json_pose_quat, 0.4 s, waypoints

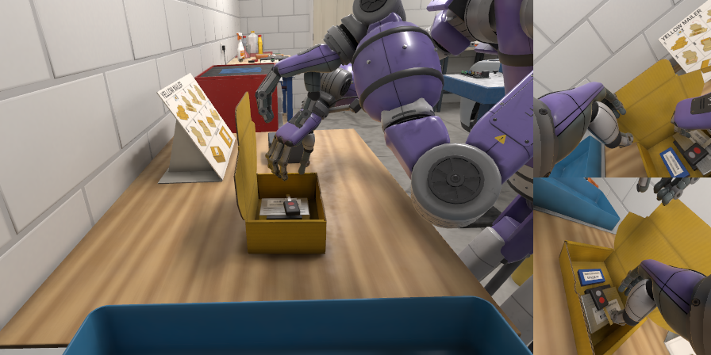R 469 -70 904, 11 -4 -99, 77 63 6, 40, tips 15 19 124, 21 74 125, 4 74 125, -12 75 122. L 485 49 1060, 25 -1 -97, -97 6 -25, 39, tips 15 -20 124, 21 -73 125, 4 -74 125, -13 -75 122. Base. Camera 490 672 1210, 5 -92 -39, -100 -3 -4
{"right": {"position": [0.469, -0.070, 0.904], "rotation": [0.060, 0.429, 0.901, 0.005], "gripper": 0.040, "thumb": [0.015, 0.019, 0.124], "index": [0.021, 0.074, 0.125], "middle": [0.004, 0.074, 0.125], "ring": [-0.012, 0.075, 0.122]}, "left": {"position": [0.485, 0.049, 1.060], "rotation": [0.088, -0.679, 0.723, -0.092], "gripper": 0.039, "thumb": [0.015, -0.020, 0.124], "index": [0.021, -0.073, 0.125], "middle": [0.004, -0.074, 0.125], "ring": [-0.013, -0.075, 0.122]}, "base": [0.000, 0.000, 0.000]}

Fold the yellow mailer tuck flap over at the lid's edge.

{"right": {"position": [0.462, -0.104, 0.903], "rotation": [0.101, 0.200, 0.975, 0.001], "thumb": [0.015, 0.020, 0.124], "index": [0.021, 0.075, 0.125], "middle": [0.004, 0.073, 0.125], "ring": [-0.012, 0.074, 0.122]}, "left": {"position": [0.529, 0.004, 1.110], "rotation": [0.121, -0.687, 0.706, -0.123], "gripper": 0.036, "thumb": [0.015, -0.021, 0.124], "index": [0.021, -0.072, 0.125], "middle": [0.004, -0.073, 0.125], "ring": [-0.013, -0.073, 0.122]}}
